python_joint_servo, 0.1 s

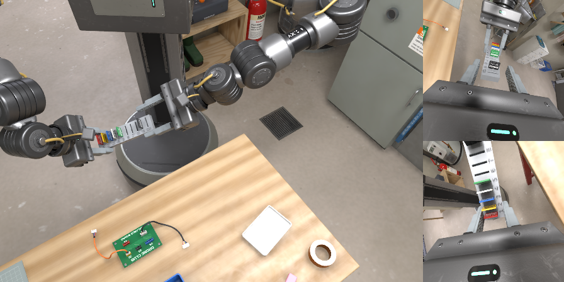R joints 106 3 -125 66 -43 67 -116, 534 -4 111, -51 41 -75, 85 37 -38, 39. L joints 98 53 -105 119 -18 12 -70, 510 108 173, 18 -87 -46, -84 -38 39, 58. Torso joints 684. Camera 985 288 790, -57 -3 -82, -5 100 0
right.servo_j([1.846, 0.060, -2.176, 1.152, -0.756, 1.164, -2.022])
right.gripper.move(0.039)
left.servo_j([1.709, 0.927, -1.834, 2.074, -0.315, 0.208, -1.224])
left.gripper.move(0.058)
torso.move(0.684)

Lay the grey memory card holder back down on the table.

right.servo_j([1.846, 0.061, -2.175, 1.153, -0.756, 1.164, -2.022])
right.gripper.move(0.029)
left.servo_j([1.839, 0.825, -1.862, 1.991, -0.523, 0.351, -1.173])
